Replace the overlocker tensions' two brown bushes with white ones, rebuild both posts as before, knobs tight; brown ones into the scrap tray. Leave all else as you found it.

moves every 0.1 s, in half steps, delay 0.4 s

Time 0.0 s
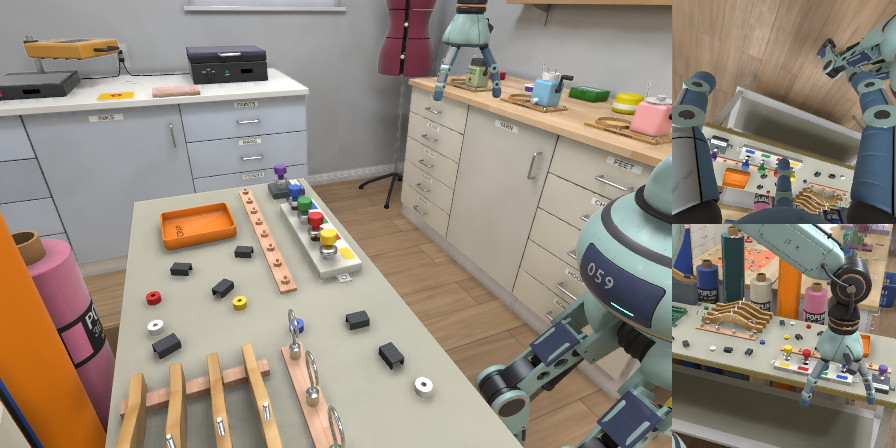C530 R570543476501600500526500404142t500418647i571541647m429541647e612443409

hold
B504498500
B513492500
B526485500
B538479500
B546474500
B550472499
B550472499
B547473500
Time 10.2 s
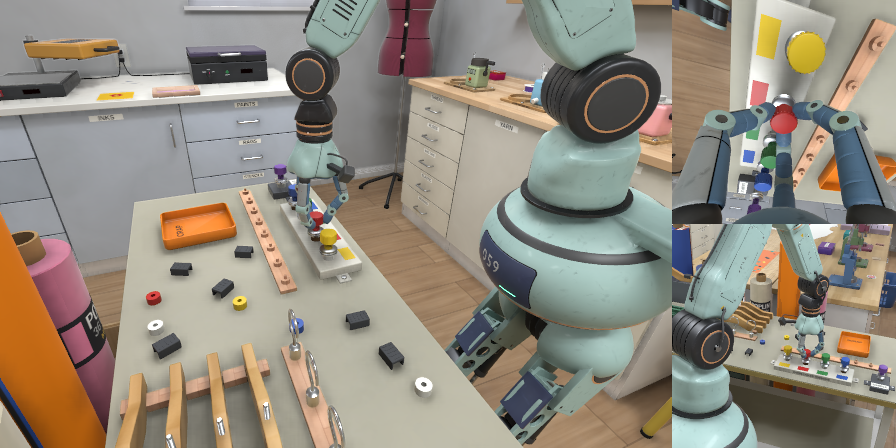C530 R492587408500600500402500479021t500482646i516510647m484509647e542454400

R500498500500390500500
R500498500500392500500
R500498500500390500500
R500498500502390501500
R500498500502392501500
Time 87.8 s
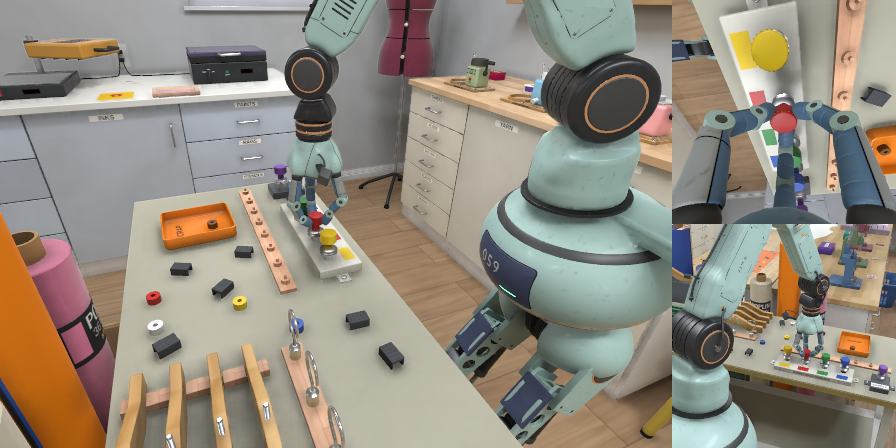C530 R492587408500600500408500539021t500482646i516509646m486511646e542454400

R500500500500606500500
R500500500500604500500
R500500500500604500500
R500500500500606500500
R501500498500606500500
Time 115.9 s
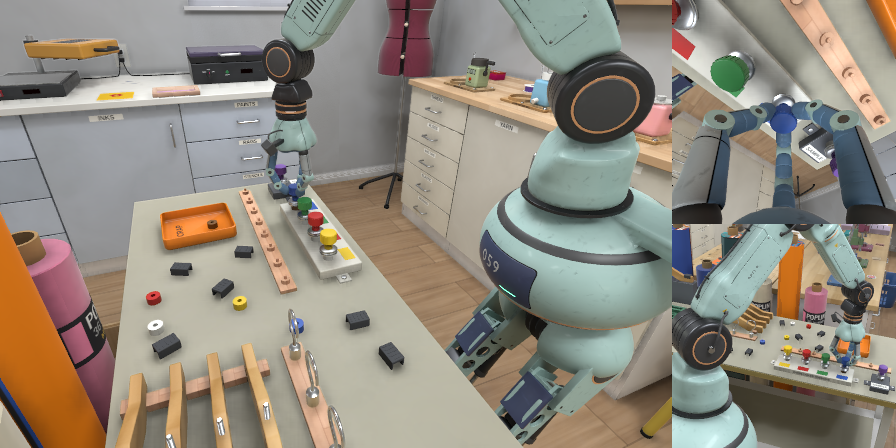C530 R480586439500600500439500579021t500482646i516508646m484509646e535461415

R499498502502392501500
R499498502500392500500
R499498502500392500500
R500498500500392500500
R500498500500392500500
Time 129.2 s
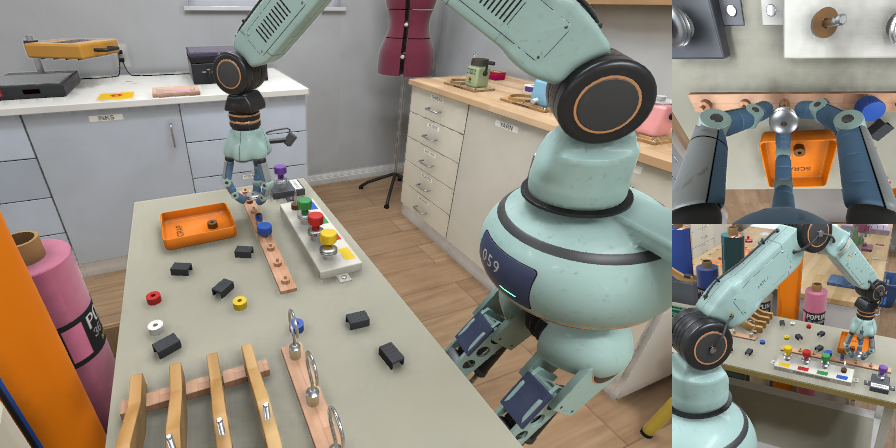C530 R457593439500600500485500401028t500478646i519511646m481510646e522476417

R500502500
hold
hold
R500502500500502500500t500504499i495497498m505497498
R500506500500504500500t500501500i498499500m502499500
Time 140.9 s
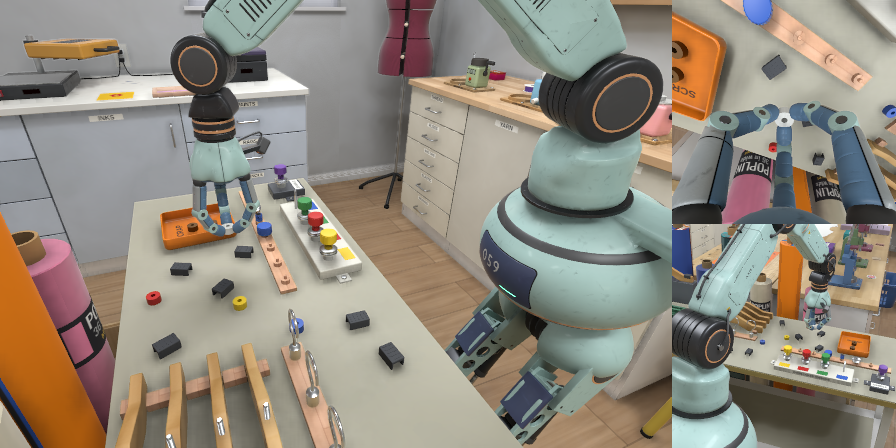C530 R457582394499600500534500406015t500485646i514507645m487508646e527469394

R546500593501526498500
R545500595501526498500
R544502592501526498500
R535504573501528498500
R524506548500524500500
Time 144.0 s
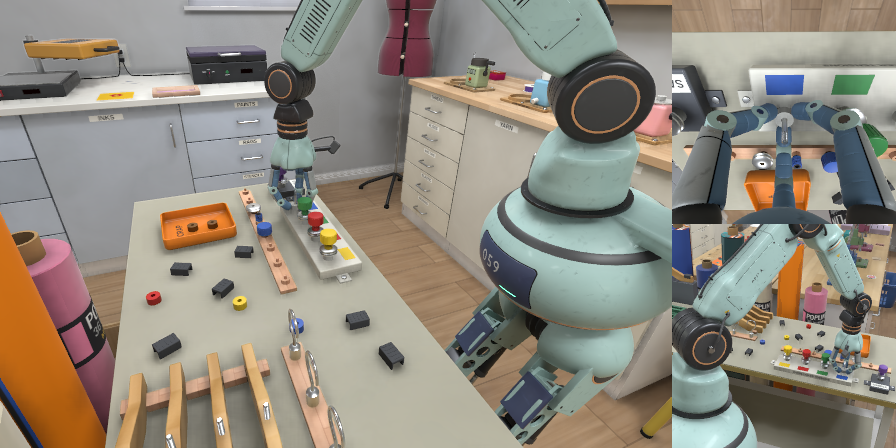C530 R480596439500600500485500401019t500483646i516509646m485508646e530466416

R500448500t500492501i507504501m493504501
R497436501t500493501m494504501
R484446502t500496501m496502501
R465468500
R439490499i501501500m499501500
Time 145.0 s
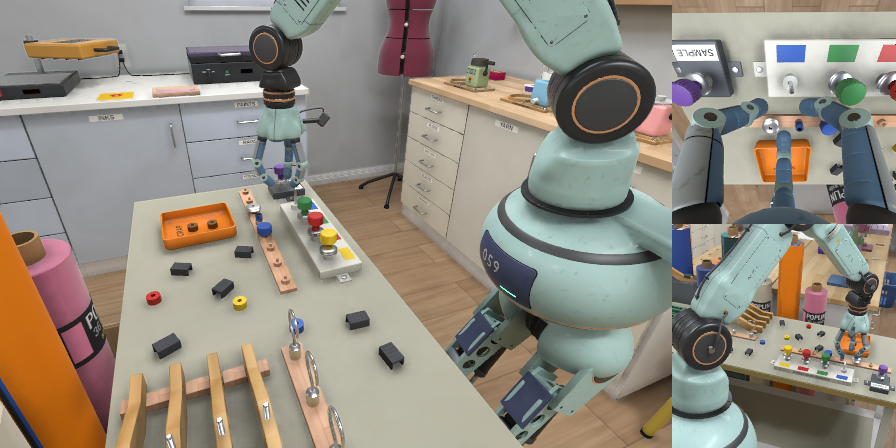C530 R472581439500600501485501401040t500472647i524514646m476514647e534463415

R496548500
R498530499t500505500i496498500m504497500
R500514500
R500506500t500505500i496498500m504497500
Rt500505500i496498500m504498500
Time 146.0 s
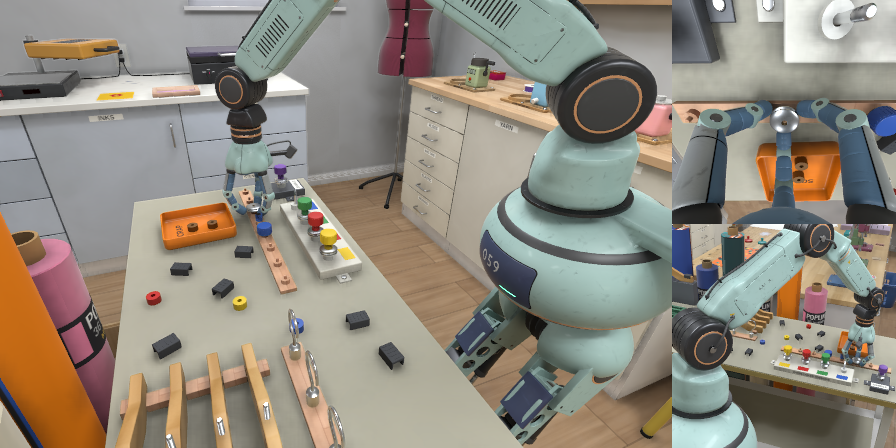C530 R457598439500600500485500401031t500477647i520512646m480511647e520480417

R500500500m507496497
R500488500
R500472500
R504450500
R515436500
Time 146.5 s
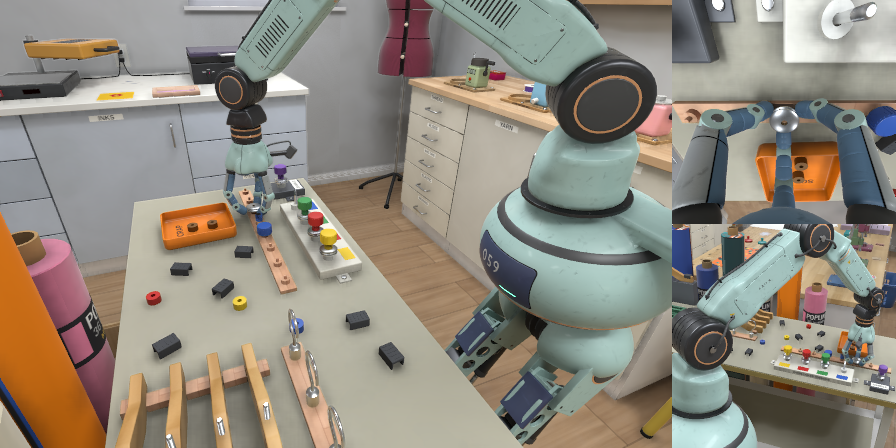C530 R457598439500600500485500401028t500479646i519511646m481511646e520480417

R538440499
R562452499
R579474501
R582492502
R565502501
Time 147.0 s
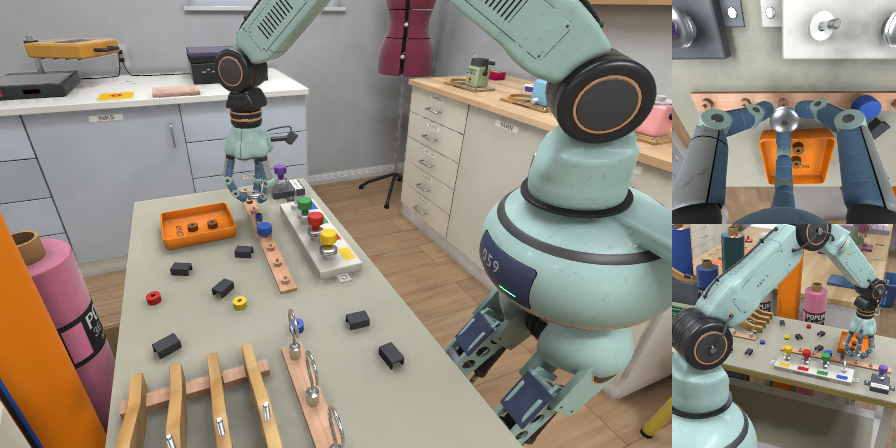C530 R458589439499600500485500401028t500479646i519511646m481511646e524474416

R542506499
R520506500
hold
hold
hold
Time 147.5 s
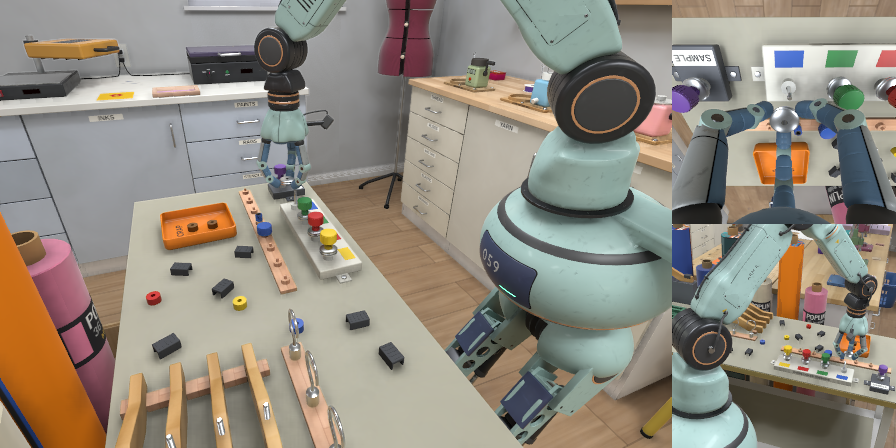C530 R477582439499600500485500401028t500479646i519511646m481511646e536460414

hold
R500510500
R501520498
R501520498
R500514500
hold
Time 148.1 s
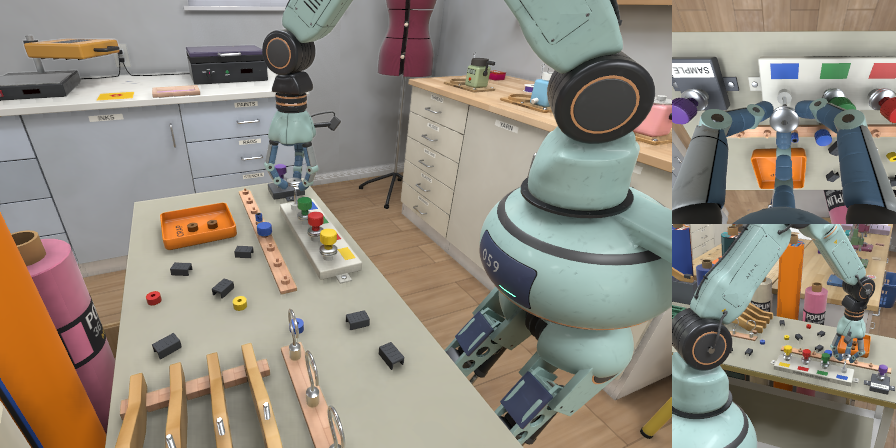C530 R480583439500600500485500401028t500479646i519511646m481511646e537460414

hold
hold
R500506500
R500514500
R500526500
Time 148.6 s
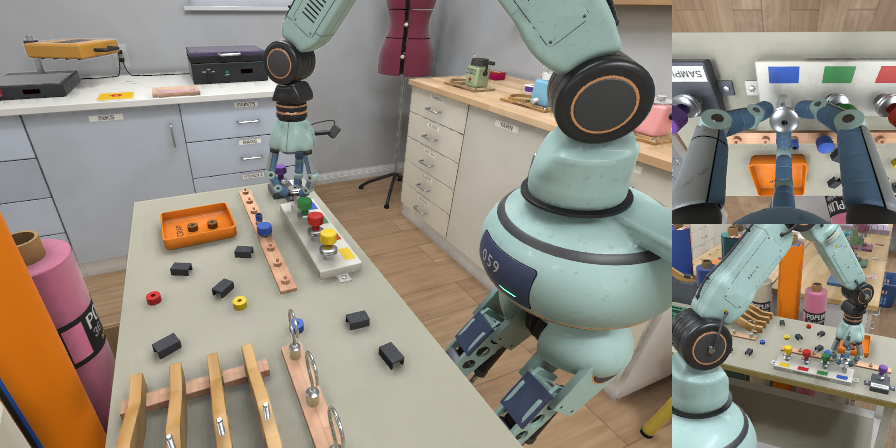C530 R480587439500600500485500401028t500479646i519511646m481511646e535462415

R500534500t500504499i495498498m504497498
R500528500t500501499i498499499m502499499
R500518500t500499500i501501500m499501500
Rt500497500i503502500m497502500
Rt500496500i503502500m497502500
Rt500497500
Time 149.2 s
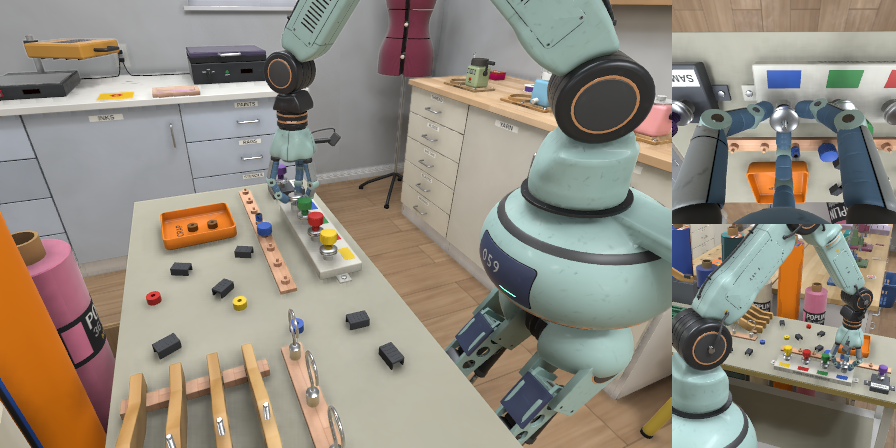C530 R480591439500600500485500401028t500479646i519511646m481511646e532464416

Rt500498500m498501500
R500498500t500499500
R500482500m499501500
R500464500t500504500i496498500m504498500
R498446499
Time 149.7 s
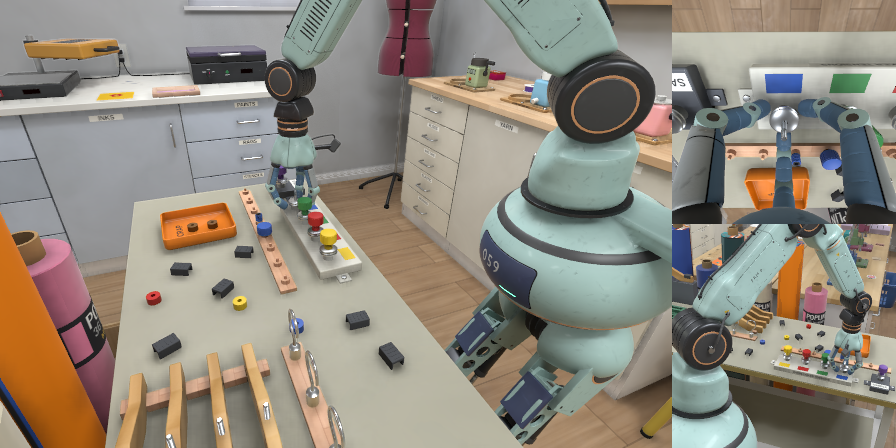C530 R480595439500600500485500401036t500474646i523513646m478513646e531465416

R492438494t500504500i496498500
R473456481t500502499i497498499m504498499
R453482468t500499500i501500500m501500500
R436506458t500503500i497498499m504498499
R430526455t500503500i497498499
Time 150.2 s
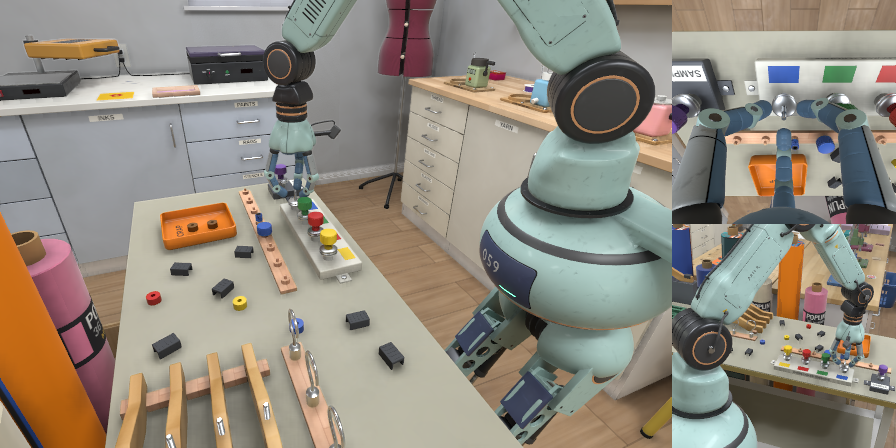C530 R480587439499600500485500401032t500477646i521512646m479512646e535462415

R444548464
R465562475t500499501i501501501m498501501
R485554489
R497534497t500504500i498499501m502498501
R500518500t500505500
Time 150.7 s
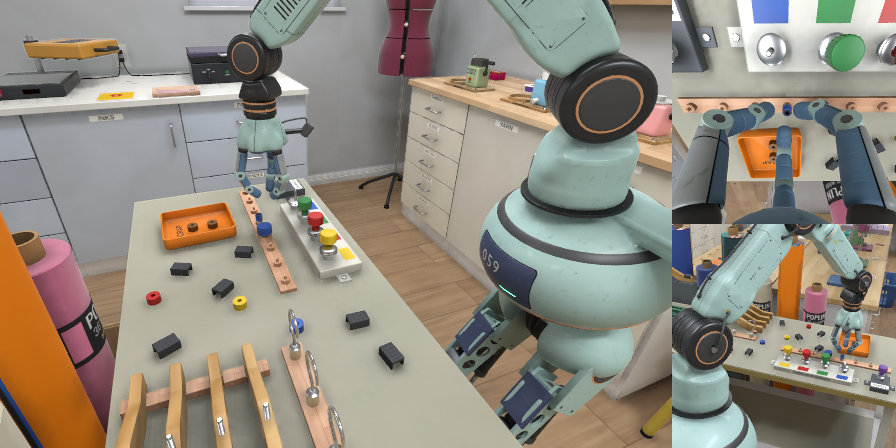C530 R466584430500600500485500401024t500480646i517510646m484510646e530465411

Rt500505500i496497500m504498500
R500502500t500505500i496497500m505498500
Rt500505500i496497500m505498500
Rt500505500i496498500m505497500
Rt500501499i499500499m502499499
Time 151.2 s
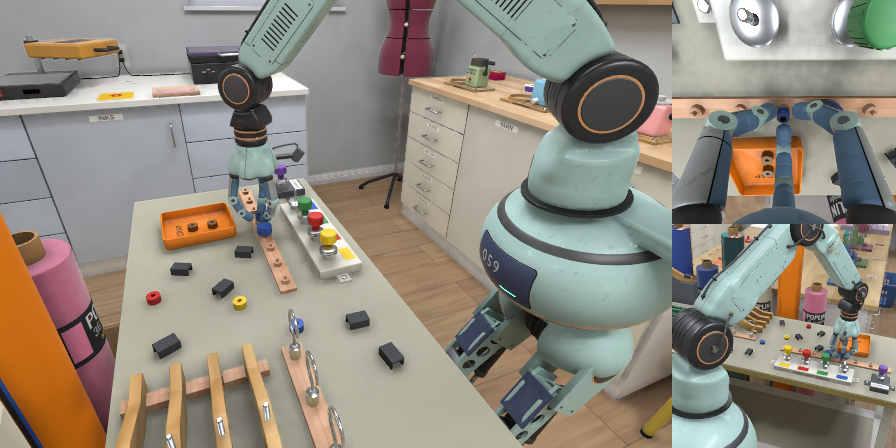C530 R461596427500600500485500401018t500484647i515509646m485508647e523474411

Rt500504498i496498498m505497497
Ri496497497
R500498500t500505498i494496497m506496497
R502488501t500508496i490494495m510494494
R502472501t500509495i489494494m511494493
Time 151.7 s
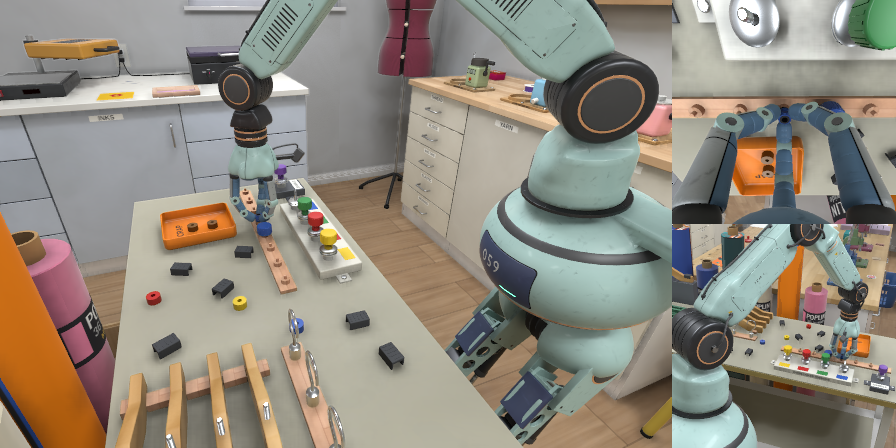C530 R461596427500600500485500401012t500487647i513507647m488507648e523474411

R503452503
R510438507m510494494
R529448519t500505498i493496496m507497497
R549466533
R562486543
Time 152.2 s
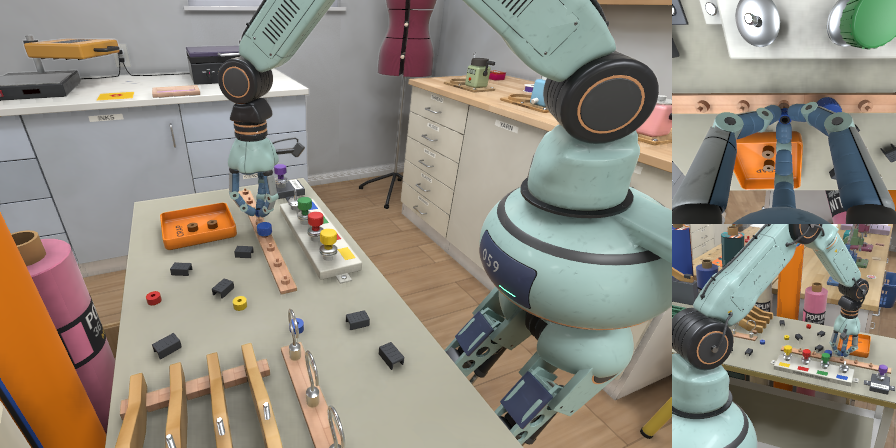C530 R462591427499600500485500401009t500488646i512507646m489506646e524472410

R565496545
R552504535
R534508522
R515506511
hold
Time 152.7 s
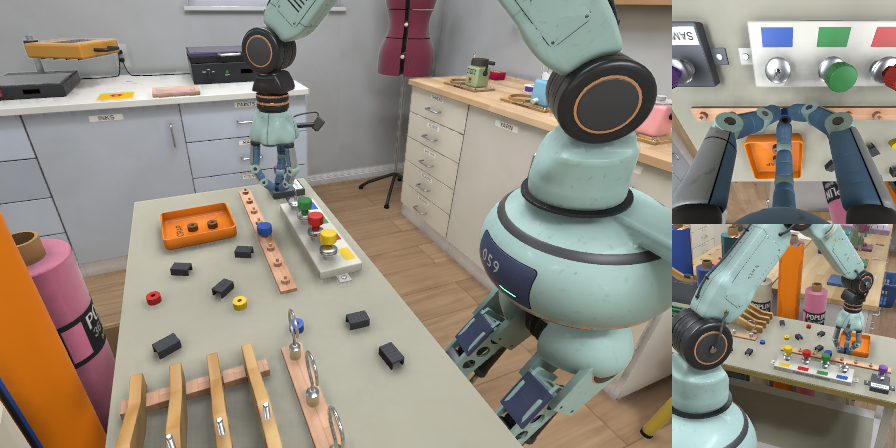C530 R473582435499600500485500401010t500488646i512507646m489507646e534462412

hold
hold
hold
R500502500
R500506500
R500510500
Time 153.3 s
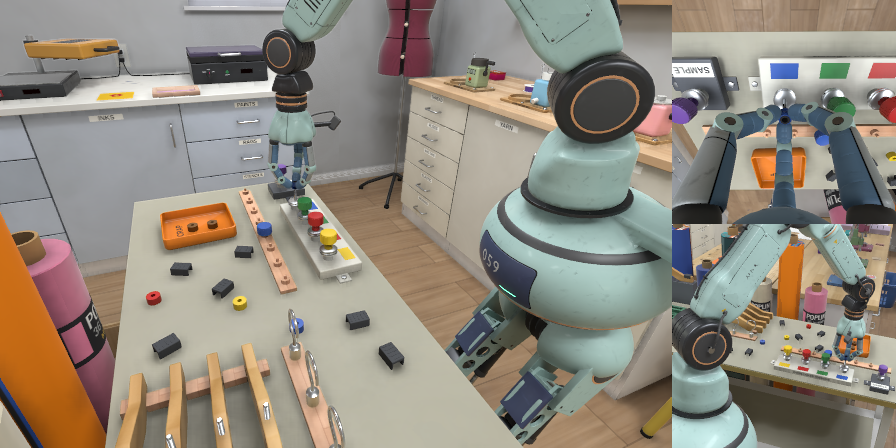C530 R480583439500600500485500401010t500488646i512507646m489507646e537460414

R500510500
hold
R500502500
hold
hold
R500514500
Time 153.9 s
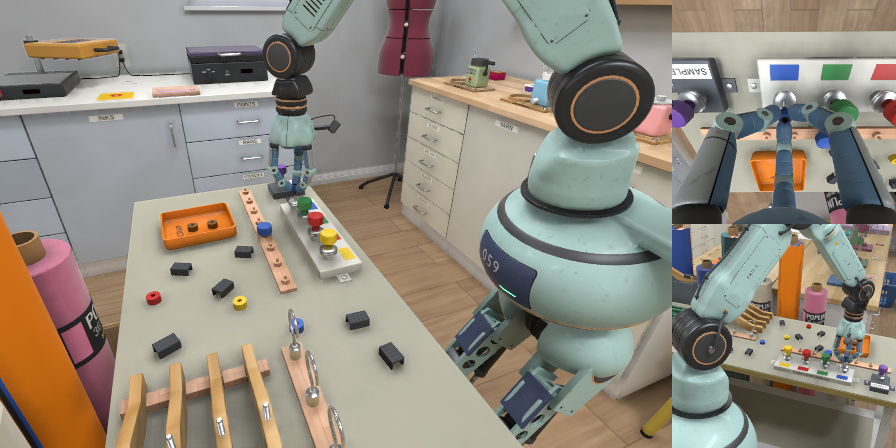C530 R480584439500600500485500401010t500488646i512507646m489507646e536460415

R500526500t500504498i494497497m505497497
R500524500t500501499i498499499m502499499
R500516500t500499500i501501500m499501500
Rt500497500i503502500m497502500
Rt500496500i504502500m496502500
Rt500496500
Rt500497500i501501500
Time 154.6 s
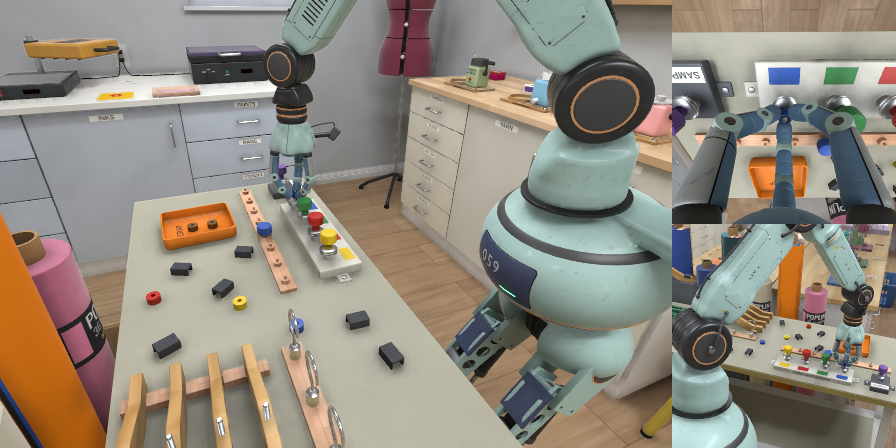C530 R480588439500600500485500401010t500488646i512507646m489507646e534462415

R500498500500496500500
R500486500500482500500t500499500
R500472500500470500500t500494500i505503500m494503500
R496462494500464500500t500492500i507504500m492504500
R491460485500460500500t500493500
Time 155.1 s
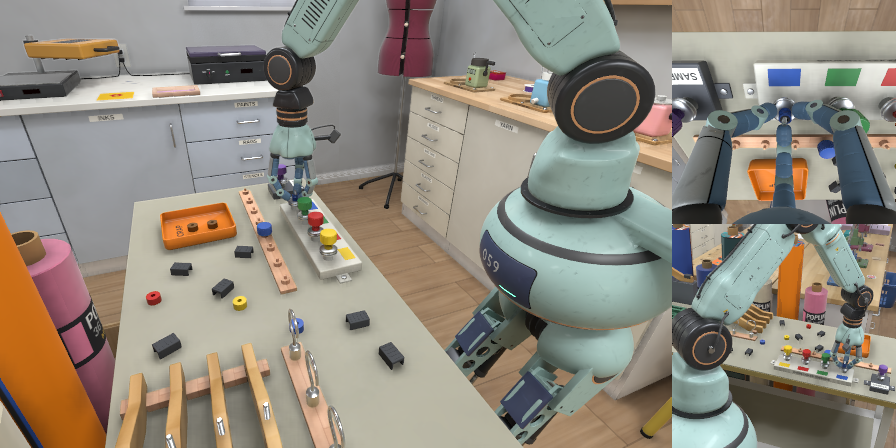C530 R480590439500600500485500401020t500482647i516509646m485509647e534463416

R480474462500460500500
R469490442500462500500
R460502427500462500500
R459508425500460500500
R462522433500460500500
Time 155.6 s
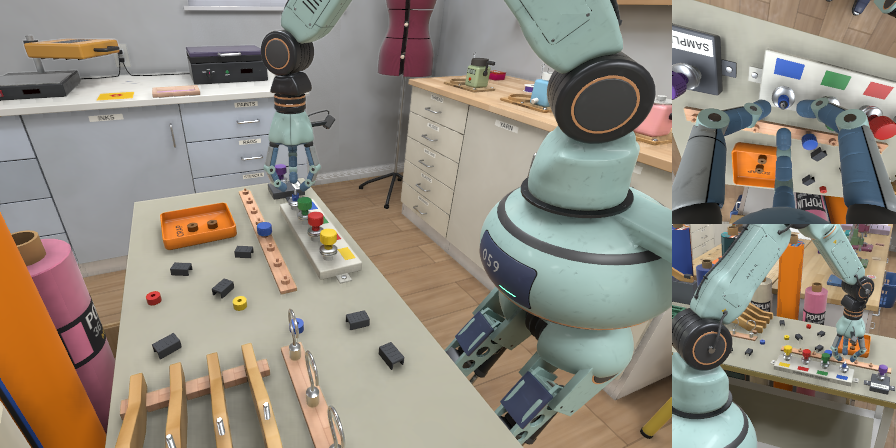C530 R479582438500600500513500401034t500475647i522513646m478512647e537459414

R468538444500464500500
R481554465500478500500
R492562483
R498548495
R500530500t500505500i496498500m505498500
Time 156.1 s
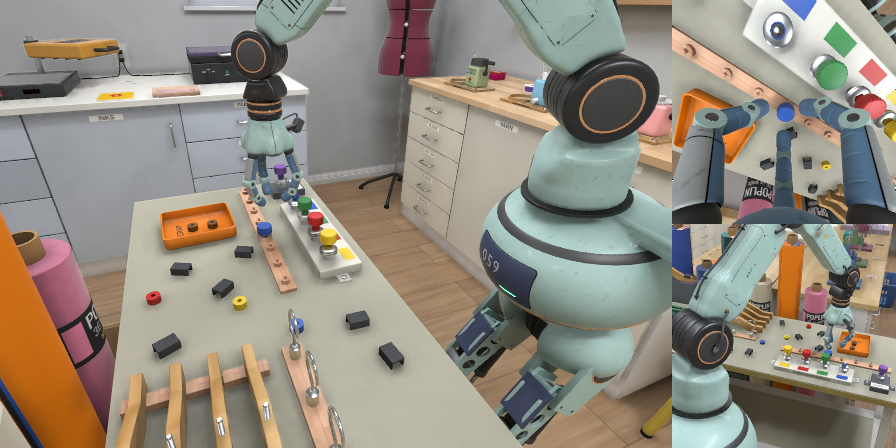C530 R469583420500600500548500412037t500474647i523513646m477513647e532463406

R500514500
R500506500t500505500i496498500m505498500
Rt500505500i496497500m505497500
Rt500505500i496497500m504497500
Rt500503500i496497500m505497500
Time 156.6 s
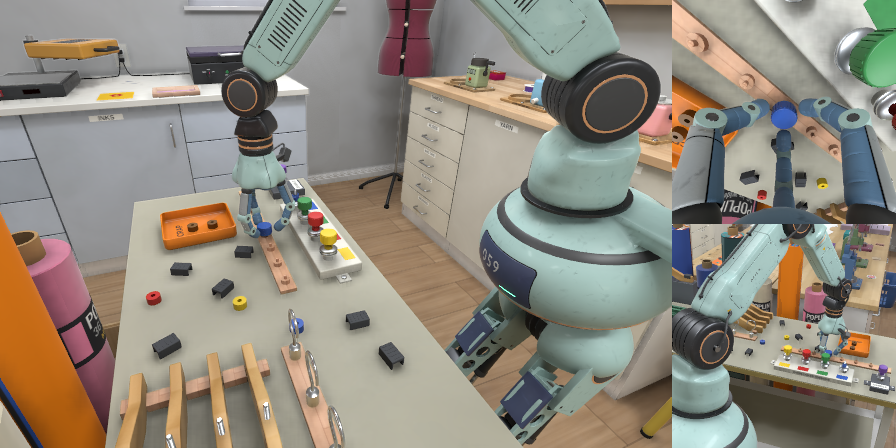C530 R466596415500600500556500417036t500475647i522513646m477513647e525470404

Rt500503498i496498498m504497498
Rt500509496i489493494m511493494
Rt500515493i482490490m518490489
R500498500t500516492i481489489m519489488
R500484500t500511495i487493493m513493493
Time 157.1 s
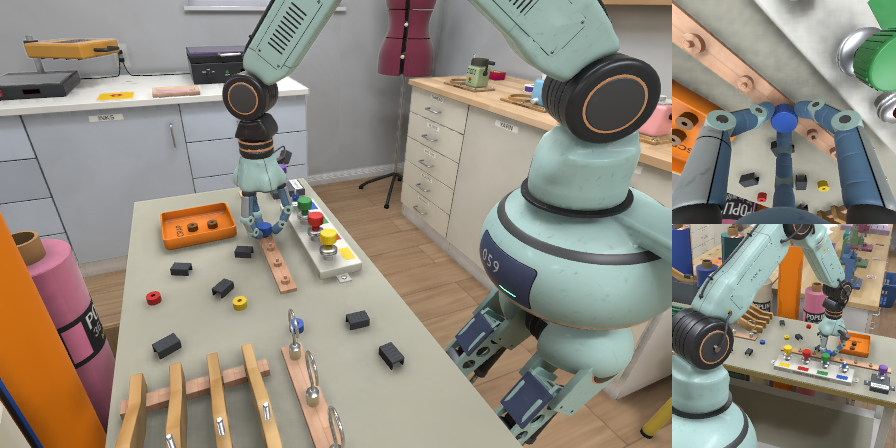C530 R466597415500600500556500417024t500480647i518511647m483510648e525471405

R501466503t500510495m512492493
R505446509
R510434518500498500500
R524446544500488500500
R538472567500478500500
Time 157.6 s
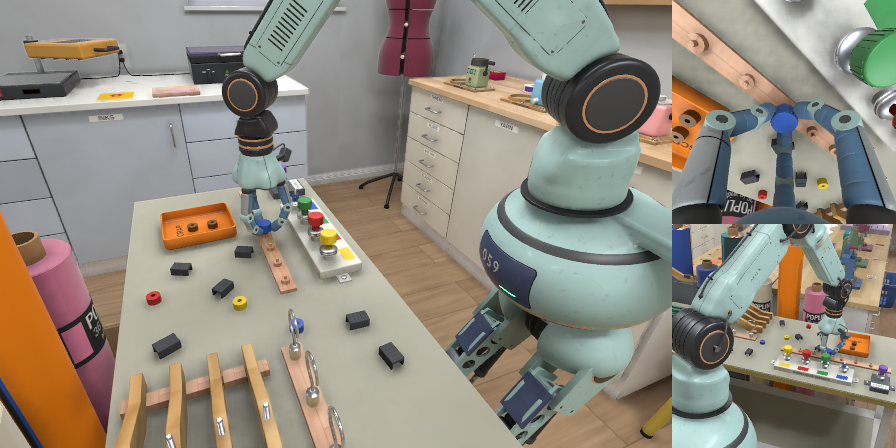C530 R466594415500600500556500417022t500482646i517510646m485510646e525470404

R544490582500472500500
R546498582500470500500
R537504565501472498500
R524506544503474499500
R511506520502484501500i488492494
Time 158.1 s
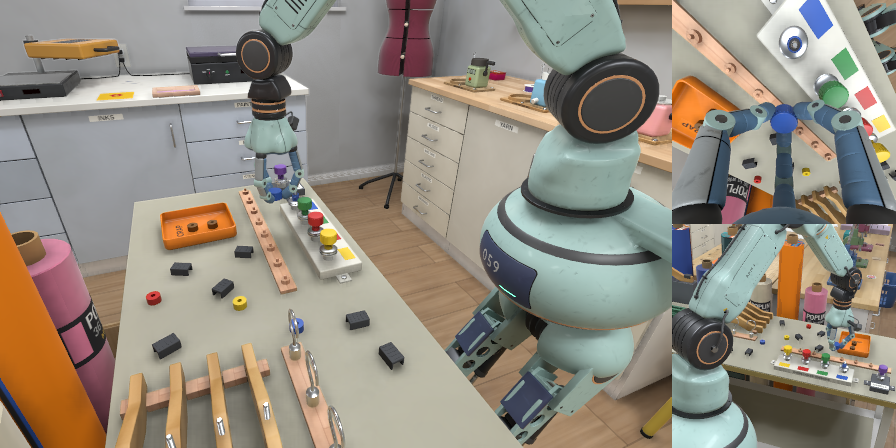C530 R473582426499600500565500424022t500481646i517510646m484509646e534461408

R504502506500494500500
hold
hold
hold
R500504500
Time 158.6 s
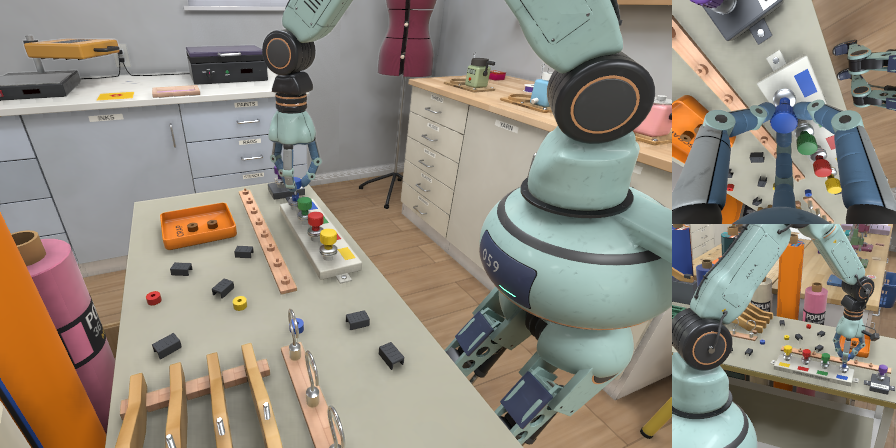C530 R480583439499600500580501440022t500481646i517510646m484509646e537460414

R499510502
R499512502
R500510500
R500510500
R500510500
R500506500
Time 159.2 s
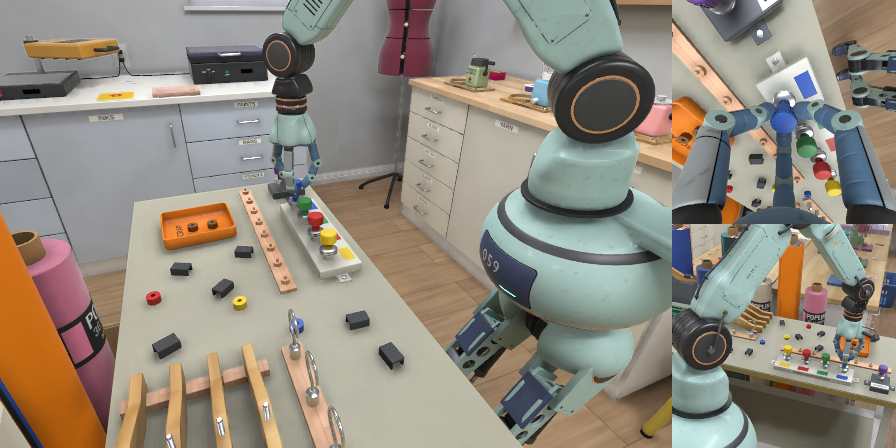C530 R480584439500600500580500440022t500481646i517510646m484509646e536460414

R500502500t500511495i487492493m513492493
hold
Rt500510496i488493494m512492493
R500500500500508500500
R500500500500546500500
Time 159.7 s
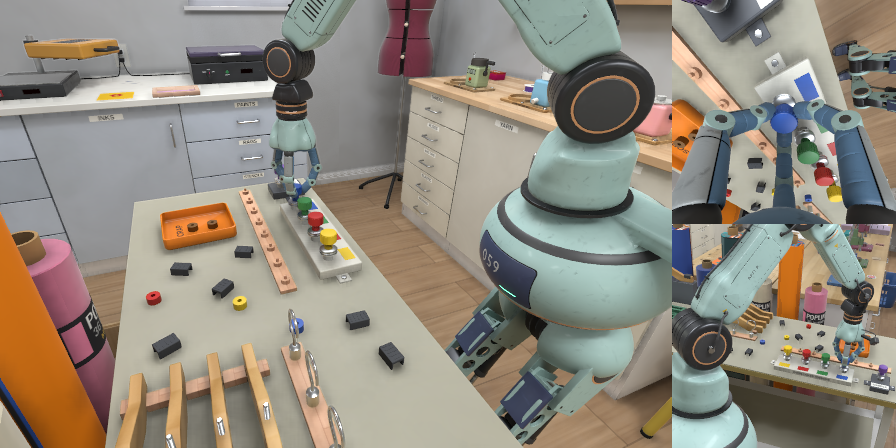C530 R480587439500600500580500440022t500482646i517510646m484509646e535461415

R499500502500588500500
R499500502500606500500t500511495i487492493m513491493
R500500500500610500500t500512494i485491492m515490491
R500500500500610500500t500514494i483490491m517488490
R500500500498610499500t500514493i482490490m518488489
R500500500498610499500
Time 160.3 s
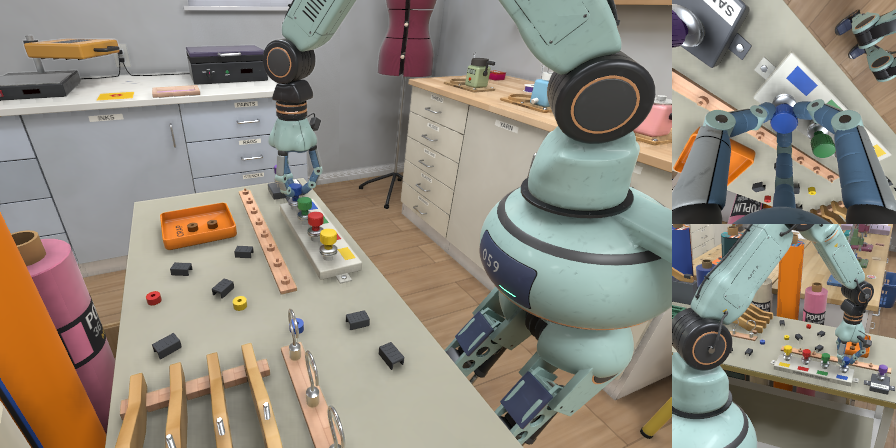C530 R480587439500600500546500411022t500482646i517510646m484510646e535461415

R500500500500610500500
R500500500500610500500
R500500500500610500500
R500500500500610500500
R500500500499610502500
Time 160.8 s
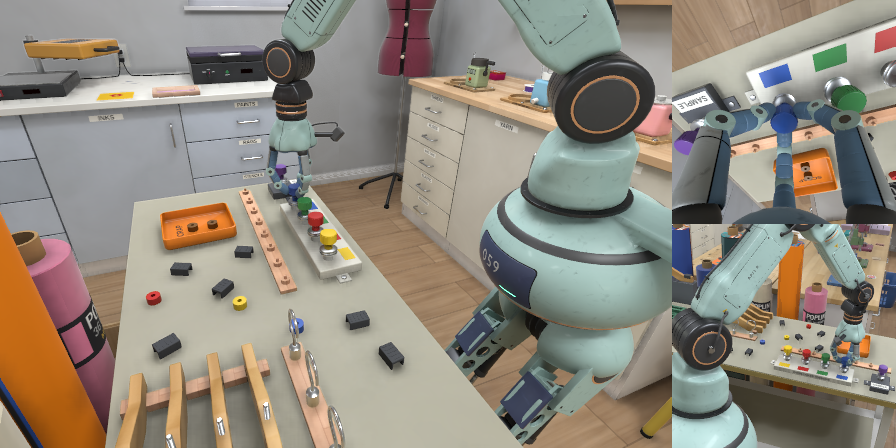C530 R480587439500600500447500415021t500482646i517510646m485510646e535461415

R500500500499610502500
R500500500498612499500
R500500500498610499500
R500500500500610500500
R500500500500610500500
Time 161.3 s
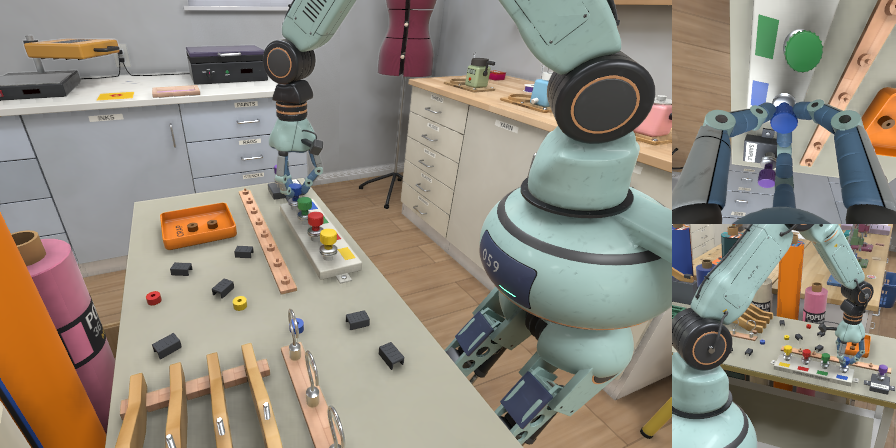C530 R480587439500600501400500503021t500482646i517510646m485510646e535461415

R500500500499608502500
R500500500499608502500m517487489
R498500499500610500500
R498500499500610500500
R500500500500610500500
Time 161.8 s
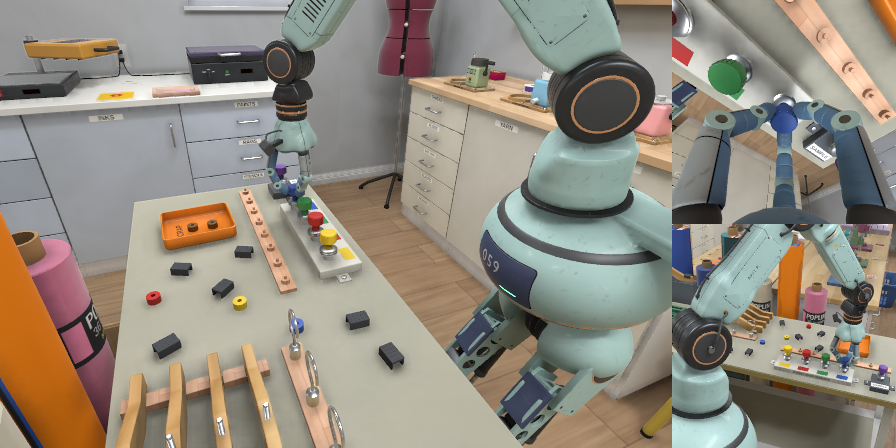C530 R480587439500600500452500588021t500482646i517510646m485510646e535461415

R500500500498610499500
R500500500498612499500
R500500500500610500500
R500500500500608500500t500511495i487492493m513491493
R498500499500610500500t500504499i495497498m505497498
